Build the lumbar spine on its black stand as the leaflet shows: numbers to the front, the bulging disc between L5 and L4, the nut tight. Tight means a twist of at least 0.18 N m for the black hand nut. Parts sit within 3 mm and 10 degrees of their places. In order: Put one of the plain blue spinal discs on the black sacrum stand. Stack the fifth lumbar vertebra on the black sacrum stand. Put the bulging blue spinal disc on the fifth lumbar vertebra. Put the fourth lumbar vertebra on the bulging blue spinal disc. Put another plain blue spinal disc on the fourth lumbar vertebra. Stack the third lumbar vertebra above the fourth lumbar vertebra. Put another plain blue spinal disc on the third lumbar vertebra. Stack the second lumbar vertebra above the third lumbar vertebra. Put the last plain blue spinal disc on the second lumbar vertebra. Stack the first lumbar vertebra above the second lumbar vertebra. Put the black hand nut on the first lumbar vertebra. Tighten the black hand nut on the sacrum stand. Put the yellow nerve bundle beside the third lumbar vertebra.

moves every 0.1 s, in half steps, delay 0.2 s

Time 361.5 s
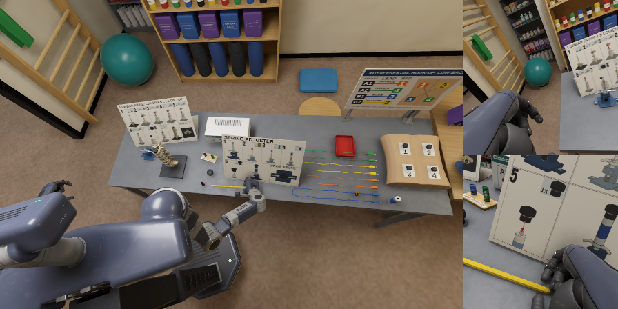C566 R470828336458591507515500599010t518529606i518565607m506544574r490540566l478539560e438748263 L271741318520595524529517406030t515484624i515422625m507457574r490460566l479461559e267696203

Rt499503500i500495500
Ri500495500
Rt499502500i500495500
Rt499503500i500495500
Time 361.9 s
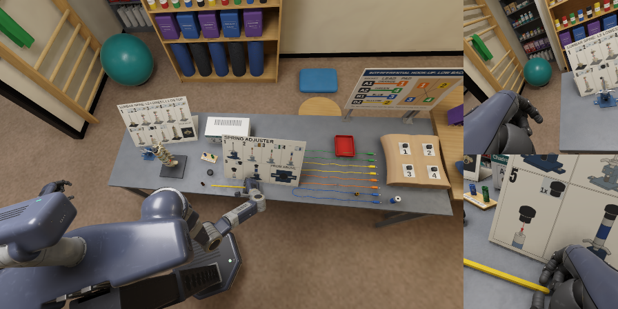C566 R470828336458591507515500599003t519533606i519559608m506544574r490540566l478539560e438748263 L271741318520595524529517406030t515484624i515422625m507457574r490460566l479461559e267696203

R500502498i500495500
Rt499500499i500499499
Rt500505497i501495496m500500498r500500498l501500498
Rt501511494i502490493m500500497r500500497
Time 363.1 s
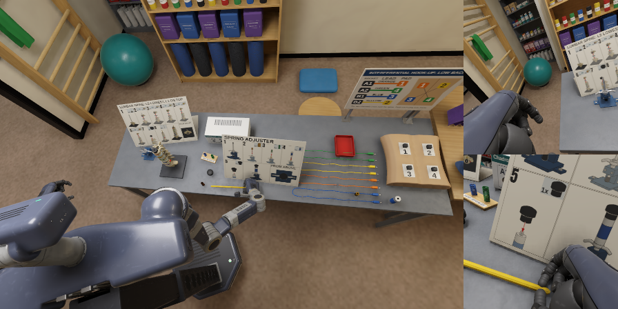C566 R469828336458591506515500599000t517536605i519554608m507544567r490540560l479539554e437748263 L271741318520595524529517406030t515484624i515422625m507457574r490460566l479461559e267696203

R475448508499488496500t501505498i501494497
R465440512499484494500t501507497i501493496m500501498r500501499l500501499
R462434516501482492500t502508496i502492495r499501499l500501499e401500614
R455424520501478492500t502510495i502490494e411486608
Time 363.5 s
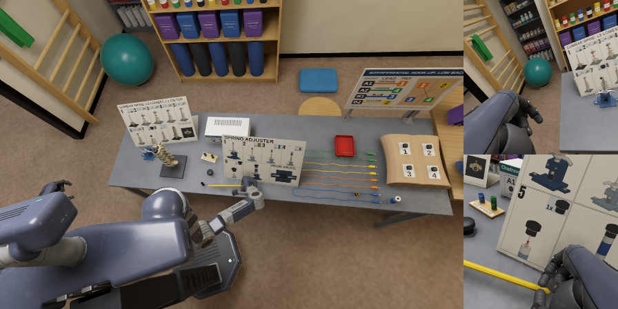C566 R466820337460591504510500600000t518536606i519554608m507544564r490540558l479540552e428749267 L271741318520595524529517406030t515484624i515422625m507457574r490460566l479461559e267696203

R434420517497472492500t502511494i502489493r500501499l500501499
R434414517498470490500t501513493i501488492r500502499
R432414517500468488500i502487491
R430416520502468488500t502513493
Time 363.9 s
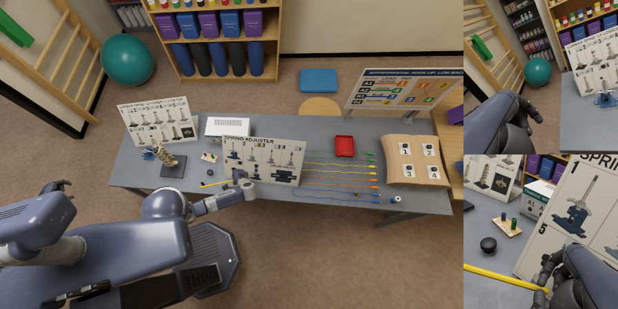C566 R456803341466594499494499600000t518536606i520554608m507545563r490541557l478541551e409747288 L271741318520595524530517406030t515484624i515422625m507457574r490460566l479461559e267696203

R427418522504470487500
R427420524504472487500
R425422523504474487500
R422426521508476485500t502511494i502489493
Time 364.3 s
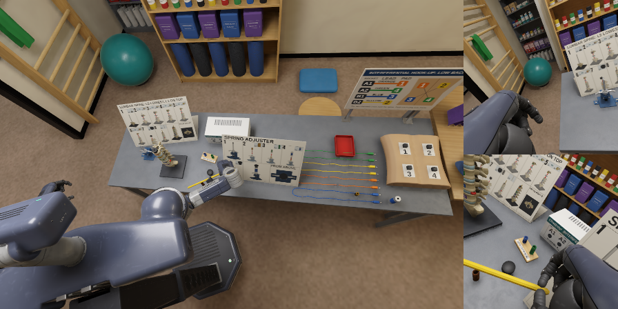C566 R441785346478597494471500596000t518536606i519554608m507545563r490543556l478542551e397743290 L271741318520595524529517406030t515484624i515422625m507457574r490460566l479461559e267696203

R422428521509478482500t502510495i502490494
R422428521509478482500t501508496i501491494
R420430521511480482500t501507496i501493495
R419432524513482482500t501505497i501494496
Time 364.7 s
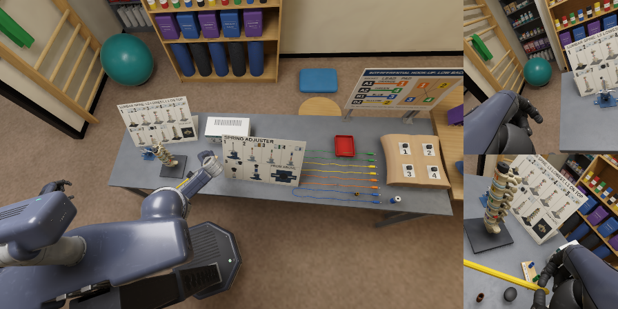C566 R424768351492600496454500589000t518536606i519554608m507545563r490543556l478542551e388739286 L271741318520595524529517406030t515484624i515422625m507457574r490460566l479461559e267696203

R417434524515482481500
R415438522515484481500t501505498
R414440520517486479500
R414440520519486479500e477484484
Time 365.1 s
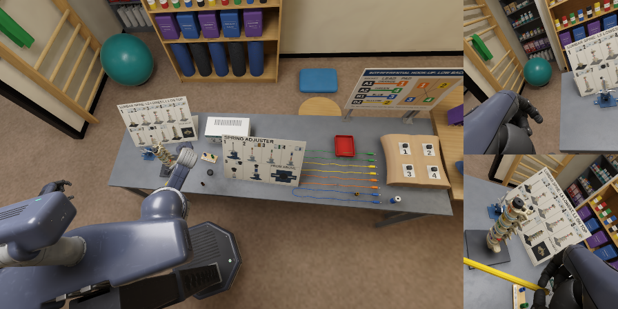C566 R406753357507600505441500581000t518536606i519554608m507545563r490543556l478542551e384737280 L271741318520595524529517406030t515484624i515422625m507457574r490460566l479461559e267696203

R415440522519486481500e472480490
R415440522521486480500e473480494
R414442520521486478500t501506497e475480494
R418440520523486478500e477480498
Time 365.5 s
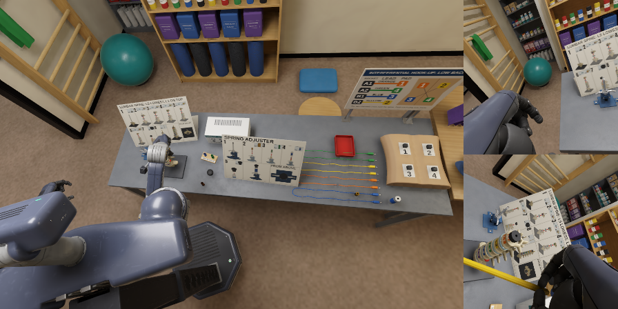C566 R387739363522596520433500574000t518536606i519554608m507545563r490543556l478542551e379734277 L271741318520595524529517406030t515484624i515422625m507457574r490460566l479461559e267696203

R420438521525486480500e480480499
R426438518527486479500t501508496i501493495e482482501
R436438517529488479500t501506497i501494496e486486502
R452440514529492479500t501508496i502493495e492492501
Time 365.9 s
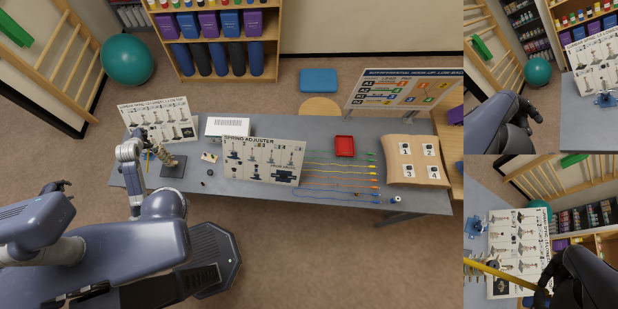C566 R368725369535586538425500567000t518536606i519554608m507545563r490543556l478542551e374729276 L271741318520595524529517406030t515484624i515422625m507457574r490460566l479461559e267696203

R467444510529494479500t501509496i502491495e498498502
R488450502529496477500t501508496i501492495e506508499
R503454495529498479500t501506497i500493496e513514496
R501458482527498481500i500495496
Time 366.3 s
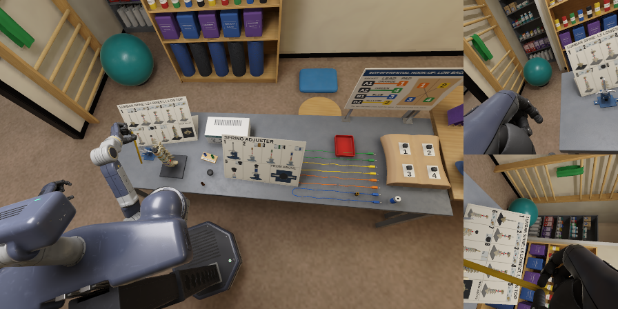C566 R356711373545568558421500561000t518536606i520554608m507545563r490543556l478542551e372727277 L271741318520595524529517406030t515484624i515422625m507457574r490460566l479461559e267696203

R491466469522498484500
R484480464512500490500
R483492468t501505498
R491500481502500500500
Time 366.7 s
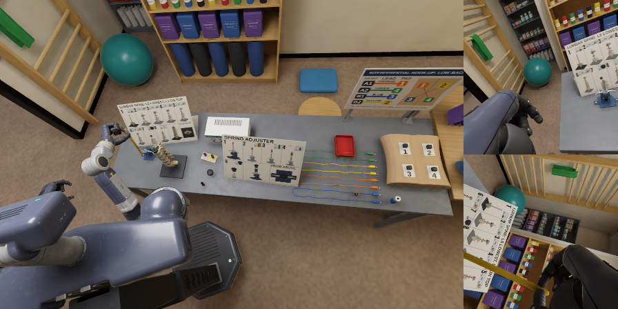C566 R355702370553548570420500560000t518536606i519554608m507545563r490543556l478542551e375730275 L271741318520595524529517406030t515484624i515422625m507457574r490460566l479461559e267696203

hold
R504500499
hold
hold
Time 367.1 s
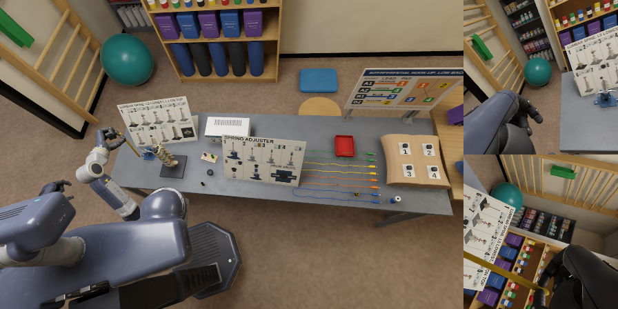C566 R352701366554545571420500560000t519536606i519554607m507545563r490543556l478542551e376731273 L270741318520595524530517406030t515484624i515422625m507457574r490460566l479461559e267696203

hold
R504498497
R506498497
hold
hold
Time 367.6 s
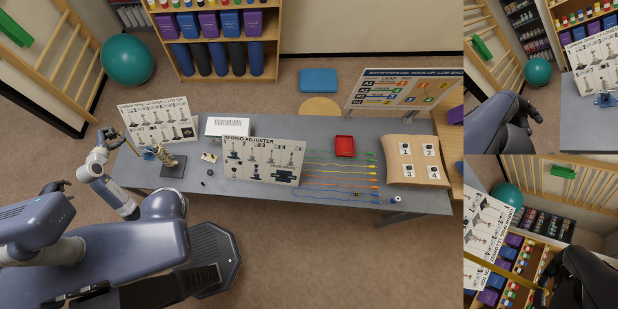C566 R353700366554545571420500560000t519536606i519554607m507545563r490543556l478542551e376731273 L271741318520595524529517406030t515484624i515422625m507457574r490460566l479461559e267696203

hold
R512500510502500498500
R520502523505500495500
R528504534507500495500
R536508543507500493500
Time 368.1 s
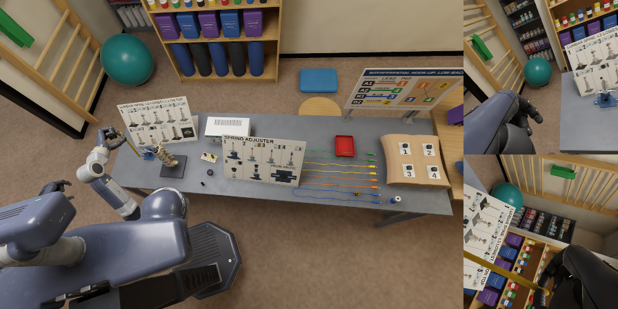C566 R353701367554545571420500560000t519536606i519554607m507545563r490543556l478542551e376731273 L271741318520595524529517406030t515484624i515422625m507457574r490460566l479461559e267696203

R536512545509500492500
R533518539509500494500
R524528524505500495500e523516502
R512536510
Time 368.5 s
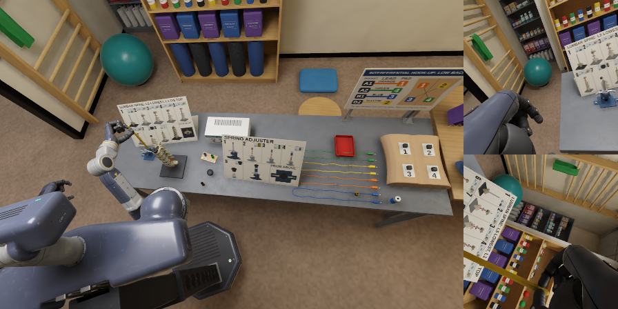C566 R360702376556538574420501560000t519536606i519554607m507545563r490543556l478542551e380734277 L271741318520595524529517406030t515484624i515422625m507457574r490460566l479461559e267696203

R504532501
R504522499
R502510498
hold
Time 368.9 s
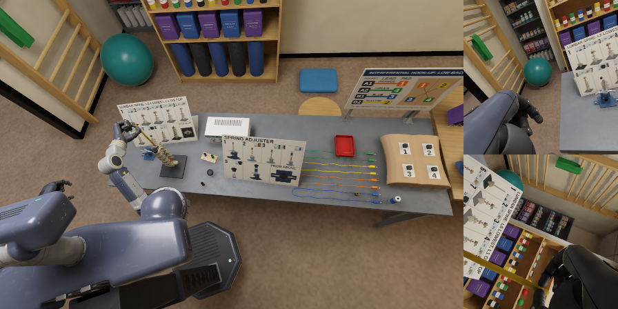C566 R363709380557535574420501560000t519536606i519554607m507545563r490543556l478542551e385738277 L271741318520595524529517406030t515484624i515422625m507457574r490460566l479461559e267696203

R504500499
hold
hold
R504504497502500500500
R504508497
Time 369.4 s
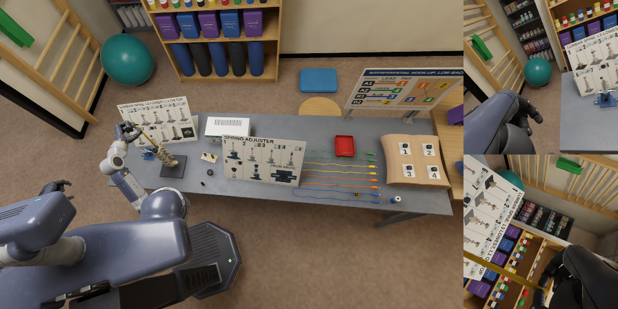C566 R363711380557535574420501560000t519536606i519554607m507545563r490543556l478542551e386739277 L271741318520595524529517406030t515484624i515422625m507457574r490460566l479461559e267696203

R502514498
R502518500
R504522499
R504530497
